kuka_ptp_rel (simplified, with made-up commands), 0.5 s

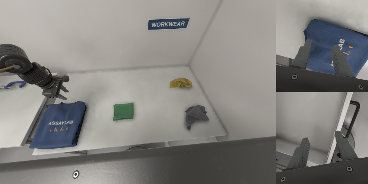R joints -24 76 -98 122 56 -31 -59, 3 -437 847, 24 2 -97, -89 -40 -22, 50. L joints 107 56 -123 110 -65 -3 52, 496 405 1061, 14 0 -99, -99 -1 -14, 40. Torso joints 886. Base. Head -5 55. Camera 122 -6 1571, 57 -5 -82, -9 -100 0

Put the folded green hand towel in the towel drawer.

R: PTP_REL {A1 20.02, A2 8.32, A3 11.48, A4 7.31, A5 -46.98, A6 -12.20, A7 13.43}
R: GRIP(53.8)
L: PTP_REL {A1 0.03, A2 0.03, A3 0.00, A4 0.08, A5 -0.02, A6 -0.03, A7 0.05}
